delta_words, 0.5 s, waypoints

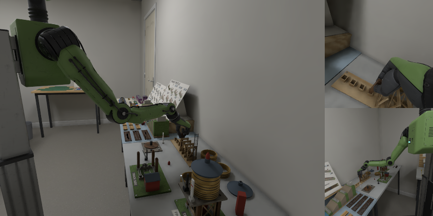R 134 439 997, 0 99 14, 97 -4 25, 1, tips 15 35 124, 16 57 125, 6 44 67, -10 41 58. Base. Camera 524, 1 26 97, 100 -3 0

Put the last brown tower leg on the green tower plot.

R left 7 up 30 near 4 tipaway 0 close 1t501508498i502492498m500500496r500501499 B500500500
